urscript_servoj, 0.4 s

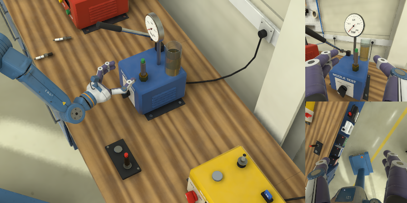R joints 172 6 72 2 -88 103, 527 -243 1292, 19 13 -97, -24 -96 -18, 126, tips 0 -75 146, 12 74 147, -12 74 147. L joints 156 6 115 -115 -76 -128, 587 455 1187, 44 90 0, 90 -44 0, 84, tips 0 51 146, 12 -50 146, -12 -50 146. Torso joints 671. Camera 973 -454 2345, -17 57 -80, 96 28 0
servoj([2.9977, 0.1047, 1.2579, 0.0320, -1.5272, 1.8009]) # right
rq_move(0) # right
set_thumb([0.000, -0.075, 0.146]) # right
set_index([0.012, 0.074, 0.147]) # right
set_middle([-0.012, 0.074, 0.147]) # right
servoj([2.7201, 0.0961, 1.9986, -2.0151, -1.3189, -2.2380]) # left
rq_move(85) # left
set_thumb([0.000, 0.051, 0.146]) # left
set_index([0.012, -0.050, 0.146]) # left
set_middle([-0.012, -0.050, 0.146]) # left
set_torso([0.671])

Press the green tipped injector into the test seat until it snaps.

servoj([2.9987, 0.1057, 1.2591, 0.0322, -1.5262, 1.8007]) # right
servoj([2.7504, 0.0439, 2.0108, -1.9613, -1.2932, -2.2480]) # left
